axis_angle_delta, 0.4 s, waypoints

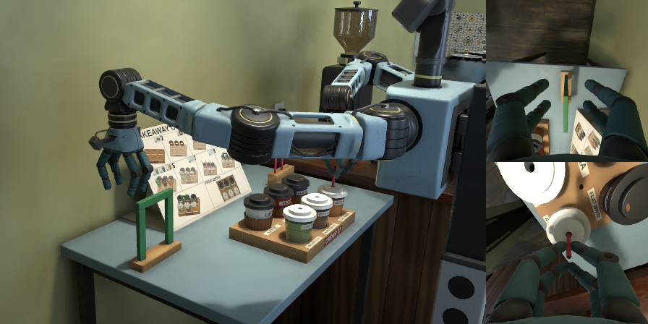R 282 -90 164, -6 -16 -98, 89 -46 2, 3, tips 18 -7 132, 19 12 132, -19 7 131, -19 -7 131. L 553 490 225, 0 0 -100, 100 5 0, 51, tips 19 33 131, 19 -34 131, -19 -33 131, -19 34 131. Base. Camera -223 1230 612, 51 -81 -30, -84 -54 4

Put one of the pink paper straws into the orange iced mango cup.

right position: 0.0 -0.1 1.6; gripper: 1.7; thumb: 0.0 -1.1 -0.1; index: 0.0 0.9 0.0; middle: 0.0 0.9 0.0; ring: 0.0 -0.9 0.0
left position: 0.0 -7.4 -1.4; gripper: 2.6; thumb: 0.0 -1.1 -0.1; index: 0.0 1.3 -0.1; middle: 0.0 1.3 -0.1; ring: 0.0 -1.3 -0.1
base: 0.0 0.0 0.0
